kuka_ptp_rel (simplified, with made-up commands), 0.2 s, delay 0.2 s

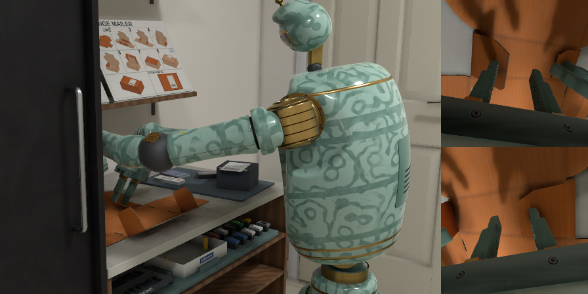R joints 74 -5 -52 46 71 -81 -108, 672 52 32, 29 36 -89, -12 -90 -41, 39. L joints 84 20 -62 46 108 -94 -143, 691 167 68, 13 -35 -93, -23 -92 32, 44. Torso joints 240. Base. Camera -242 1448 544, 38 -90 -21, -92 -39 1

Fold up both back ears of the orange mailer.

R: PTP_REL {A1 -0.02, A2 0.04, A3 0.01, A4 0.05, A5 0.02, A6 -0.01, A7 0.00}
R: GRIP(40.0)
L: PTP_REL {A1 -1.76, A2 0.01, A3 0.61, A4 0.95, A5 -0.71, A6 2.42, A7 -1.17}
L: GRIP(38.2)
